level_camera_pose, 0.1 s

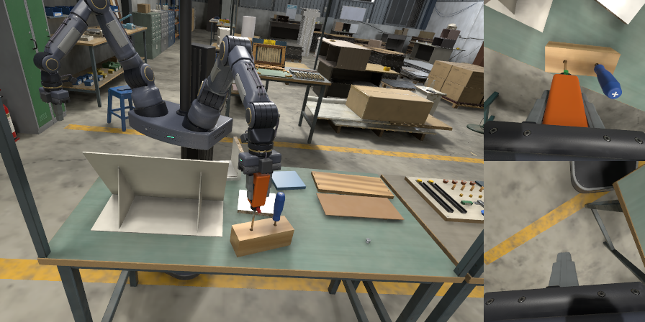R -716 500 1106, 0 100 0, 92 0 -40, 0. L 98 467 645, 8 98 -19, 93 -1 37, 42. Base. Camera 682, 5 49 87, 99 -11 0
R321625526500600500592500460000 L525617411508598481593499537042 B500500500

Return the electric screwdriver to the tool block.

L525623412508598481593499537032
